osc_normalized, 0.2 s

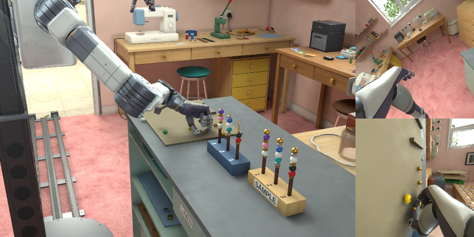R 541 -275 12, 23 -67 -71, 95 32 1, 3, tips 18 31 106, 19 55 108, 6 44 69, -10 40 61, -21 40 55. L 500 375 385, 0 0 -100, -96 -29 0, 96, tips 15 12 123, 21 -106 124, 4 -106 125, -13 -107 122, -28 -104 102. Base. Camera -22 -1452 591, 33 87 -37, 93 -36 0

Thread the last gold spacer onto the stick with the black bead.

[-0.003, -0.003, -0.009, -0.115, -0.037, 0.001, 0.97, 0.000, 0.000, 0.000, 0.000, 0.000, 0.000, 0.000, 0.000, 0.000, 0.000, 0.000, 0.000, 0.000, 0.000, 0.000, 0.000, 0.000, 0.000, 0.000, 0.000, 0.000, -1.00, 0.000, 0.000, 0.000, 0.000, 0.000, 0.000, 0.000, 0.000, 0.000, 0.000, 0.000, 0.000, 0.000, 0.000, 0.000, 0.000, 0.000, 0.000]
